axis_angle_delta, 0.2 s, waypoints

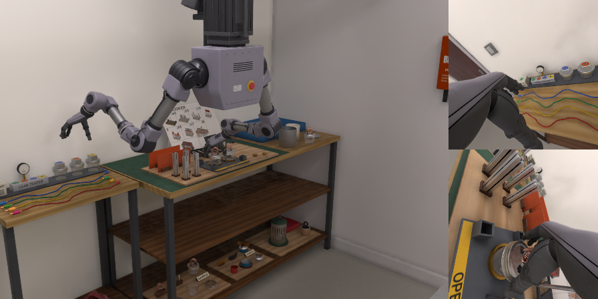R 464 -382 89, 31 -27 -91, 66 75 0, 95, tips 15 -7 125, 26 106 124, 5 101 125, -16 100 122, -38 96 106. L 578 428 327, 12 -3 -99, -83 -55 -9, 96, tips 15 12 123, 26 -105 124, 5 -106 125, -16 -106 122, -40 -102 103. Base. Camera -1442 1532 897, 66 -69 -28, -72 -69 0

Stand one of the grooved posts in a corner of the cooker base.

right position: 0.0 0.0 2.0; rotation: 0.15 0.98 -0.12 0.1; gripper: 9.6; thumb: 0.0 -0.1 0.0; index: 0.0 0.0 0.0; ring: 0.0 0.0 0.0; little: 0.0 0.2 -0.1
left position: 0.0 0.0 0.0
base: 0.0 0.0 0.0
